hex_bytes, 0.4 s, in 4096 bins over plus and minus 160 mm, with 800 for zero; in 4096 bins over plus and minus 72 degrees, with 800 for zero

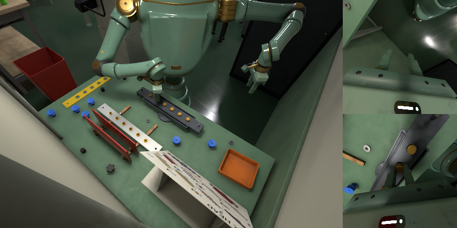R -62 721 631, -1 100 0, -11 0 99, 20. L 422 627 624, 0 100 0, 5 0 100, 42. Base. Camera 1657, 2 81 58, 100 -2 0

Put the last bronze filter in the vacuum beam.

7FE7FB818800800800FF18008008008008008009D5800800800
